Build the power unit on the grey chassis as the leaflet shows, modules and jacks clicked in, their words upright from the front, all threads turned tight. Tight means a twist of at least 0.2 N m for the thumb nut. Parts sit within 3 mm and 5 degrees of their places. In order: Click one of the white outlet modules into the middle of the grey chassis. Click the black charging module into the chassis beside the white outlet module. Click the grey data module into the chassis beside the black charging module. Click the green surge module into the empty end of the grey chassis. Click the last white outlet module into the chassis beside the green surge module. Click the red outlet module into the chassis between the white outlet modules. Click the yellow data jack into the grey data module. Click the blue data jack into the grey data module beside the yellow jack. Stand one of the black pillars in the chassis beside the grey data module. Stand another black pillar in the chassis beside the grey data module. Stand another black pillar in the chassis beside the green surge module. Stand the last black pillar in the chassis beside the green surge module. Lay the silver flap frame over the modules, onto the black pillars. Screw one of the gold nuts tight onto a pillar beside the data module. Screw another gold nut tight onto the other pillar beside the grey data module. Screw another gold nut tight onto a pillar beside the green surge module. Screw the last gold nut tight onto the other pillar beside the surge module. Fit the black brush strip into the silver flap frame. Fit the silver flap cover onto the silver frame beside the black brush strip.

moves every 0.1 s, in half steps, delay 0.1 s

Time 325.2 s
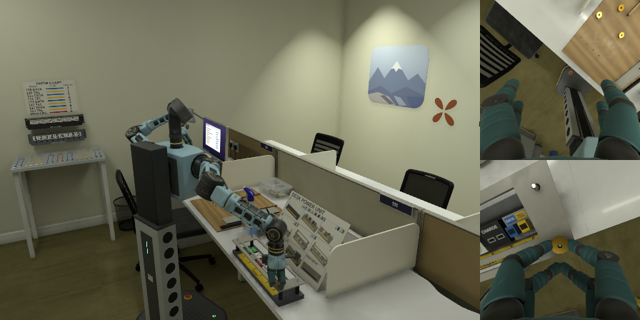C516 R531704543500600499508499400017t518484630i519517631m481505626r481495626e469617576 L406631784500600501591500459112t519566631i519434631m481434631r481566631e339611780

Ri499459471
Ri499459471
Rt501520491i499467480m500479486r500521486
Rt500507497i499488495m500492496r500508496
Rt500499500i500501500m500501500r500499500
Rt500497500i500503500m500503500r500497500
Rt500495500i500505500m500505500r500495500
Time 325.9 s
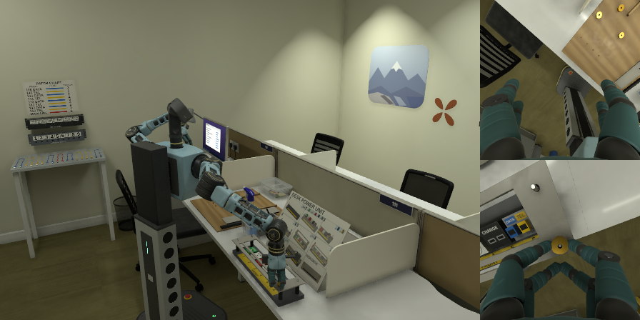C516 R531703543500600499507499400021t517482630i519518631m481507627r481494627e470617576 L407631784500600501591500459112t519566631i519434631m481434631r481566631e339611780

Rt501492500i500507500m500512502r500487502
Rm500514503r500486503
Rt501497500i500503500m500512503r500487503
Rt500500501m500508502r500492502
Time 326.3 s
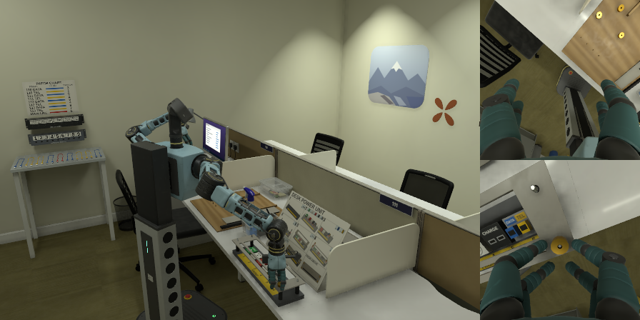C516 R531703543500600499506499400035t518474630i519525631m481518629r481482629e470617576 L407631784500600501591500459112t519566631i519434631m481434631r481566631e339611780

Rm500505502r500495502
Rm500503501
hold
R498498501
R498492501m500501500
R498484501
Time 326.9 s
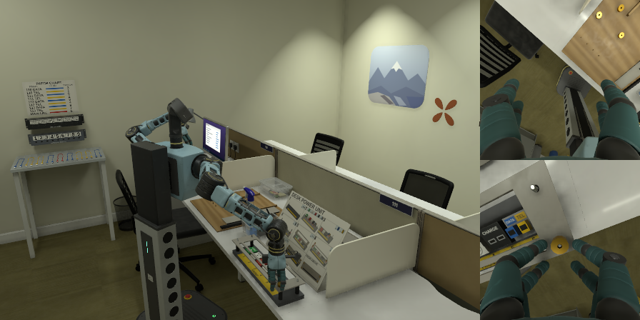C516 R531703543500600499506499400034t518475631i519525631m481524631r481475631e470617576 L407631784500600501591500459112t519566631i519434631m481434631r481566631e339611780

R500476500
R501472502
R501478502
hold
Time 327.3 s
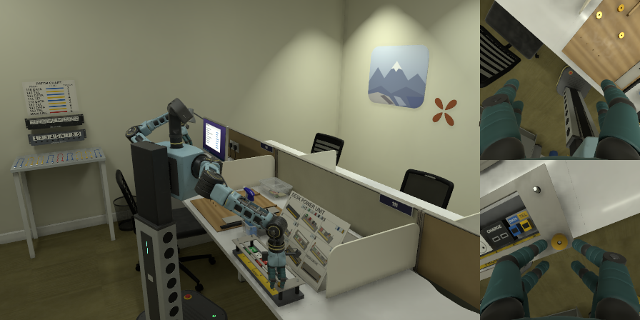C516 R531700543500600499506499400034t518475631i519525631m481525631r481475631e469616576 L407631784500600501591500459112t519566631i519434631m481434631r481566631e339611780

R498494501
hold
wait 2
R500478500
R500460500
